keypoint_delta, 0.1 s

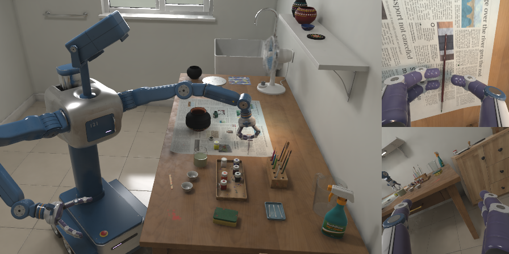R -407 984 998, 99 14 -3, -8 40 -91, 126, tips 0 -75 146, 12 74 147, -12 74 147. L 339 998 1628, 21 98 3, 97 -20 -17, 18, tips 0 18 129, 12 -17 131, -12 -16 130. Camera 1028, 1 50 87, 100 -1 0

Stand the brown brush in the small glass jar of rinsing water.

R500501500501499499500499499 L501519501497500502506498501t500499499i500500499m500500500
